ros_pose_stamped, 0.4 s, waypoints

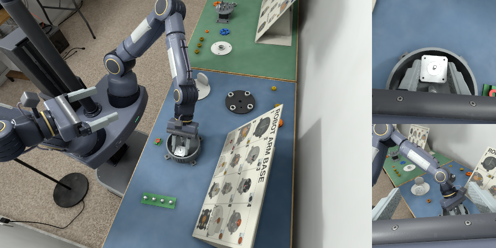R 332 -126 379, 37 88 -28, 92 -39 -1, 110. L 478 -34 48, 10 -57 -81, -98 -17 0, 42. Base. Camera 728 -330 813, -31 45 -84, 89 45 -9
right_pose: {position: {x: 0.3322, y: -0.1263, z: 0.3792}, orientation: {x: -0.670, y: -0.439, z: -0.497, w: 0.333}}
right_gripper: {position: 0.1100}
left_pose: {position: {x: 0.4778, y: -0.0339, z: 0.0479}, orientation: {x: 0.730, y: -0.612, z: 0.232, w: 0.197}}
left_gripper: {position: 0.0415}
base: {forward: 0.0000, left: 0.0000, turn_left: 0.000}

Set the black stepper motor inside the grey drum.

right_pose: {position: {x: 0.3324, y: -0.1264, z: 0.3792}, orientation: {x: -0.670, y: -0.439, z: -0.497, w: 0.333}}
left_pose: {position: {x: 0.4777, y: -0.0337, z: 0.0482}, orientation: {x: 0.730, y: -0.612, z: 0.232, w: 0.197}}
left_gripper: {position: 0.0565}
